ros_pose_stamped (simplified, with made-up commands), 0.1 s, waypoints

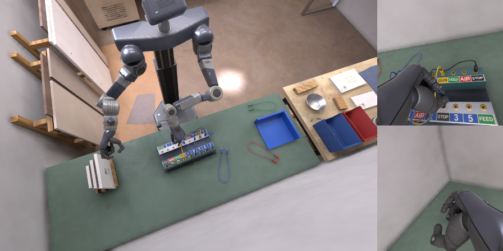R 555 -432 1278, 73 22 -64, 29 -96 0, 14, tips 17 26 106, 17 68 107, 7 43 74, -10 41 66, -21 39 60. L 519 -139 1030, 13 -31 -94, -92 -39 0, 0, tips 15 -36 125, 16 -55 126, 6 -43 72, -10 -41 64, -21 -39 58. Base. Camera 821 -166 2131, -32 13 -94, 35 94 1
right_pose: {position: {x: 0.5552, y: -0.4317, z: 1.2783}, orientation: {x: -0.897, y: -0.135, z: -0.417, w: 0.062}}
right_gripper: {position: 0.0144}
right_thumb: {thumb_x: 0.0172, thumb_y: 0.0262, thumb_z: 0.1062}
right_index: {index_x: 0.0172, index_y: 0.0678, index_z: 0.1073}
right_middle: {middle_x: 0.0067, middle_y: 0.0434, middle_z: 0.0741}
right_ring: {ring_x: -0.0098, ring_y: 0.0406, ring_z: 0.0664}
right_little: {little_x: -0.0211, little_y: 0.0393, little_z: 0.0596}
left_pose: {position: {x: 0.5189, y: -0.1387, z: 1.0297}, orientation: {x: 0.823, y: -0.543, z: 0.140, w: 0.094}}
left_gripper: {position: 0.0000}
left_thumb: {thumb_x: 0.0150, thumb_y: -0.0359, thumb_z: 0.1246}
left_index: {index_x: 0.0161, index_y: -0.0546, index_z: 0.1263}
left_middle: {middle_x: 0.0063, middle_y: -0.0433, middle_z: 0.0719}
left_ring: {ring_x: -0.0098, ring_y: -0.0407, ring_z: 0.0643}
left_little: {little_x: -0.0215, little_y: -0.0394, little_z: 0.0578}
base: {forward: 0.0000, left: 0.0000, turn_left: 0.000}

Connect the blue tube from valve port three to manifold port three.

right_pose: {position: {x: 0.5548, y: -0.4313, z: 1.2775}, orientation: {x: -0.896, y: -0.134, z: -0.420, w: 0.059}}
right_gripper: {position: 0.0147}
right_thumb: {thumb_x: 0.0172, thumb_y: 0.0256, thumb_z: 0.1061}
right_index: {index_x: 0.0178, index_y: 0.0687, index_z: 0.1072}
right_middle: {middle_x: 0.0067, middle_y: 0.0438, middle_z: 0.0734}
right_ring: {ring_x: -0.0098, ring_y: 0.0404, ring_z: 0.0655}
right_little: {little_x: -0.0208, little_y: 0.0393, little_z: 0.0597}
left_pose: {position: {x: 0.5163, y: -0.1398, z: 0.9717}, orientation: {x: 0.833, y: -0.539, z: 0.113, w: 0.046}}
left_thumb: {thumb_x: 0.0158, thumb_y: -0.0395, thumb_z: 0.1235}
left_index: {index_x: 0.0172, index_y: -0.0509, index_z: 0.1250}
left_middle: {middle_x: 0.0063, middle_y: -0.0435, middle_z: 0.0715}
left_ring: {ring_x: -0.0099, ring_y: -0.0406, ring_z: 0.0636}
left_little: {little_x: -0.0212, little_y: -0.0395, little_z: 0.0578}
base: {forward: 0.0001, left: 0.0008, turn_left: 0.000}
